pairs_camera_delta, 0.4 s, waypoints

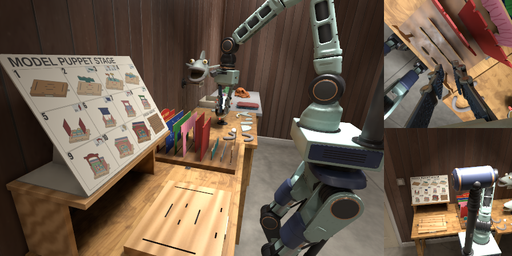R 148 -89 977, -5 94 33, -77 -25 59, 20. Base. Camera 448, 3 -94 -33

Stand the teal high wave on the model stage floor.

position x=-29 y=+133 z=+14 rotation rx=+1.5 ry=-22.0 rz=-7.4
